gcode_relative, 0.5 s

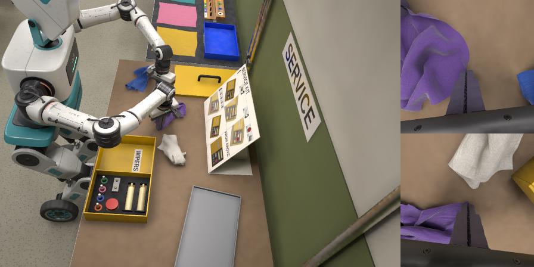R 500 -124 15, -7 12 -99, -85 -53 -1, 2. L 494 52 15, -7 -12 -99, -84 54 -1, 2. Base. Camera 471 -1063 1131, 15 62 -77, 99 -7 13

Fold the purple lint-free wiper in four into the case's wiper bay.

T1 G91 G1 X-3.6 Y-0.7 Z6.3 A-0.4 B0.1 C-2.6 S0.0
T2 G91 G1 X-2.4 Y0.1 Z7.3 A0.2 B0.1 C2.0 S0.9
